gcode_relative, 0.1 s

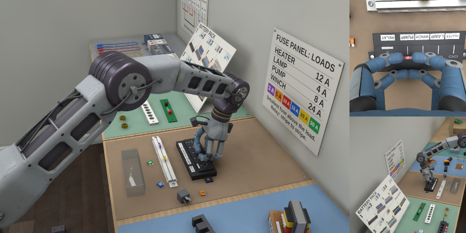R 831 -379 29, -14 27 -95, 87 49 1, 14, tips 19 -15 129, 18 15 129, -18 6 130, -18 -6 130. Base. Camera 13 -491 681, 83 21 -52, 24 -97 -1

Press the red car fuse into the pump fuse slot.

G91 G1 X0.7 Y-1.7 Z2.1 A0.0 B0.0 C0.0 S14.4
M100 (index) 0.0 2.0 0.0
